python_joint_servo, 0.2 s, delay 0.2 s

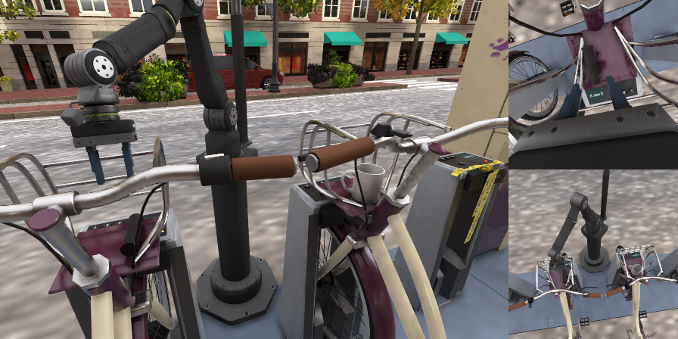R joints -6 28 86 8 57 138, 572 83 208, 14 14 -98, 69 -72 0, 49. Camera 870 581 431, -82 -41 -40, -44 90 -3
arm.servo_j([-0.101, 0.485, 1.503, 0.143, 1.001, 2.410])
arm.gripper.move(0.049)

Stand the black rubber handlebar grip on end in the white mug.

arm.servo_j([-0.113, 0.575, 1.597, 0.064, 0.901, 2.461])
